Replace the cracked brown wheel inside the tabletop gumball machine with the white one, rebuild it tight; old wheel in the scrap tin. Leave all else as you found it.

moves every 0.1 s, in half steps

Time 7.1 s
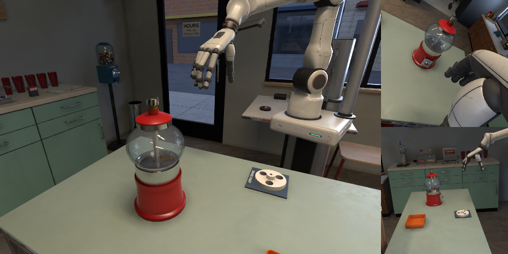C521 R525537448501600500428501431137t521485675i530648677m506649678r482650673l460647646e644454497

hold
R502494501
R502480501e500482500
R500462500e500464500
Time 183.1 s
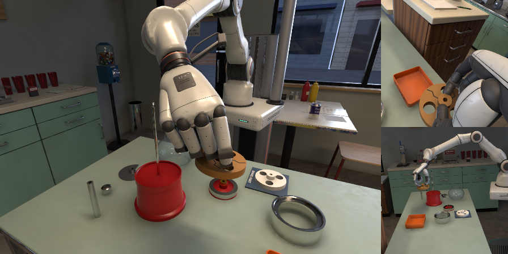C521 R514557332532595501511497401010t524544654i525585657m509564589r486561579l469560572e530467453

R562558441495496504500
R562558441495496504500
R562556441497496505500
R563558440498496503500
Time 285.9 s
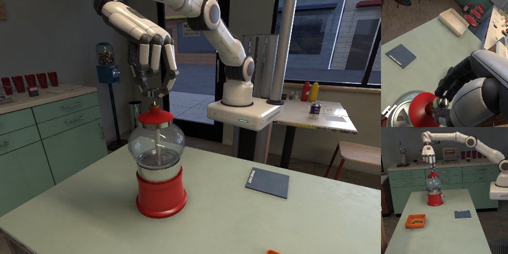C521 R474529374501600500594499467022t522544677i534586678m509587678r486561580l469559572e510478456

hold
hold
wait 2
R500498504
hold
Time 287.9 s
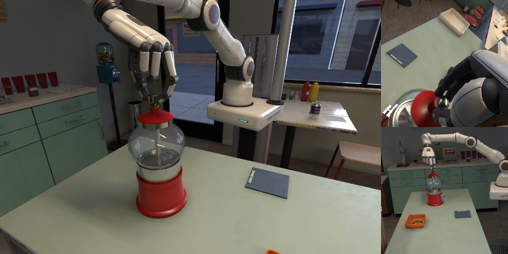C521 R474532374502600500594499467022t522543677i534586678m508587678r486561580l469559572e509478456

Rt502517495i498491497m500493497
Rt500506499i499497499m500497499
Rt500501500i500499500m500499500
R501500503499508502500t500501500i500499500m500499500
R501500503501518503500i500499500m500499500
R500498504499534502500
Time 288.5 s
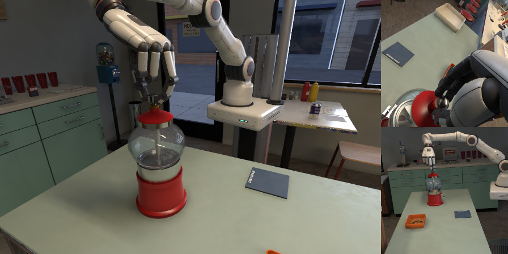C521 R474532374501600501592500461025t521541677i534587679m508588678r486561580l469559572e511475458

R500498504499550502500
R500498504499564502500
R500498504497572501500m500498499
R500498504497578501500t502504499
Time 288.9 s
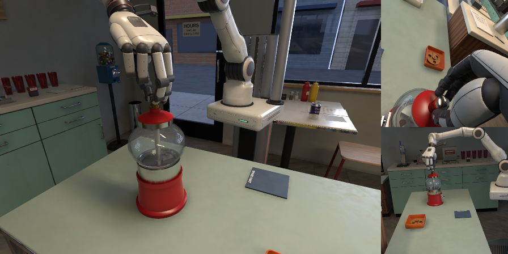C521 R474532374501600502561501420025t521542677i535587679m509589679r486561580l469559572e520461469

R501498505496582502500i500498499m500497498
R501496505496584502500
R501496505496574502500t502504499
R501496503498566503500t502504499i499497499m500495498
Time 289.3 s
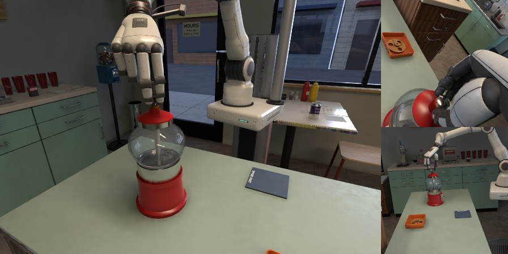C521 R474533374502600501506501400025t522543677i535587678m509589678r486561580l469559572e533450481

R502496504498562503500t501506499i498496499m500497499r500496514l501497512
R502496504498556503500t500511497i498493498m500495498r500496511l501497509
R501498505501550503500t501518495i498490497m500491497r500499504l501499503
R501498503501546503500t501519495i498488497m500490496r500500496
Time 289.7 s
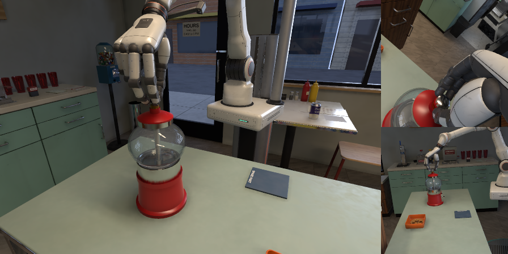C521 R475533374502600501470501405023t521544676i534587678m509589678r486558590l470556581e541446487

R501496503501546503500r500500496l501501497
R502496504501548503500t502517495i498490496r500501496l501501497
R502498504499548502500t502515496i498491497m499492497r500501496l501501497
R501498505499548502500t501511497i498493497m499493497r500501496l500501497
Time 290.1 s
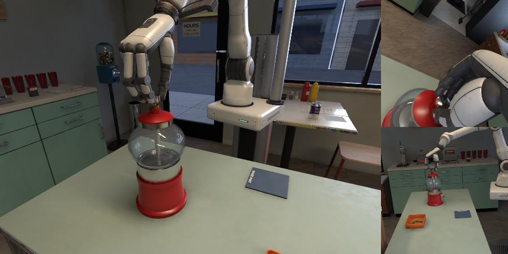C521 R475533374501600500435501424023t521544676i535587678m509589678r486558584l470558576e545444489

R500496504502548501500t501510497i498493498r499501496l500501497
R501498503503554502500
R501498503502560501500t501513497i498490497m500492497r499502498l500501498
R501496503502564501500t502518495i498488496m500490496
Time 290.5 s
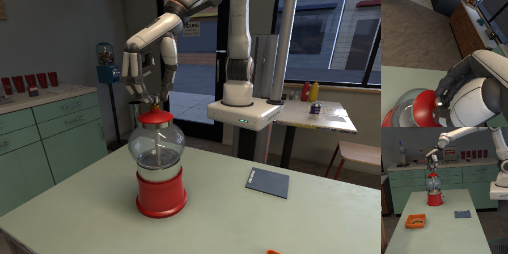C521 R475533374501600500410501457023t521544676i534587678m508589678r486560580l469559573e546445485

R501496503502576501500t502519494m500489496r500502499
R501498503503586502500t501518495m500490496r500501499
R501496503503588502500t501517495
R501496503503588499500
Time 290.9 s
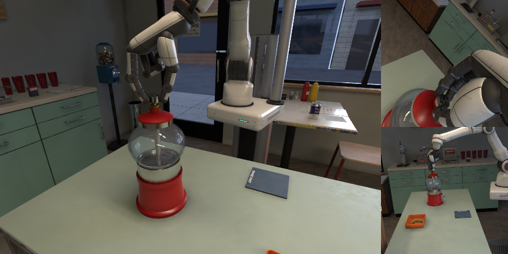C521 R475533374500600500402500519022t522545676i535587678m509589678r486561580l469559572e544451472

R501498503503584499500t501516496i498490497m500491497
R500496504503576499500t501515496
R500496504503572499500
R502498504501566498500t500514496i498491498m499493497
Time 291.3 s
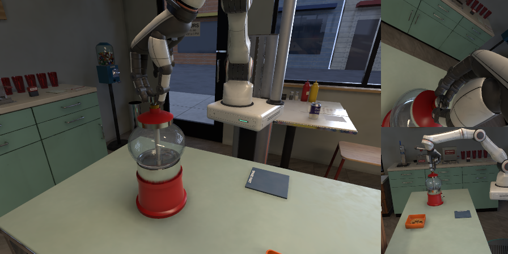C521 R474532374499600500428499570023t522544677i535587678m509588678r486561580l469559572e538463454

R502498504501558498500t500512497i498493498
R502498504501540498500t500511497m500494498
R502498504501524498500t500507498i499495498m500496498
R502498504501512498500t500502500i500498500m500498500
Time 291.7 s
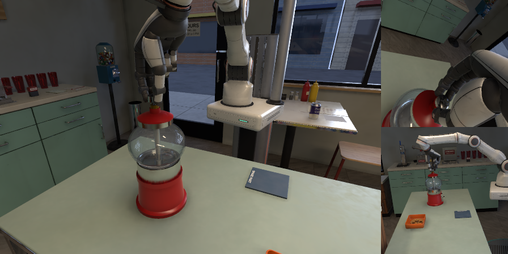C521 R474532373499600500450499587024t522544677i535587678m509589678r486561580l469559572e533474445

Rt500499500i500501500m499500500
Ri500501500m500501500
Rt500498500i500502500m500501500
Rt500498500i500502500m500502500
Rt500495500i499506499m500505499r500499502l500499502
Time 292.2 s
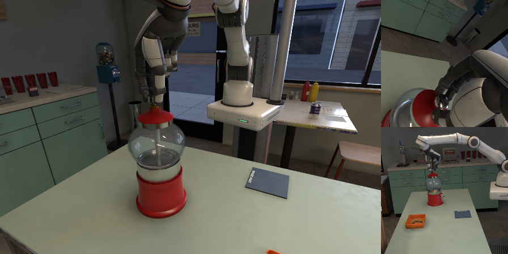C521 R475532373500600501450499587028t522542677i535590679m509591679r486561580l469559572e533476444

Rt500495500i499508499m500506499r500498506
Ri499506499m500504499r500498505l501497507
Rt500499500i499502500r500498509l501498504
Ri499499500l502497505
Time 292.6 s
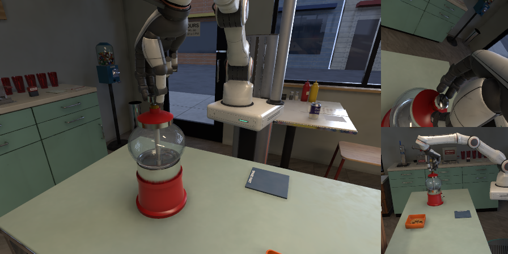C521 R475532373500600501450499587039t521537677i534598678m509597678r486558587l469556578e533476443

R500498504r500499507l501498504
Ri500499500r500500503
Rr500500502l500500502
Rl500501502
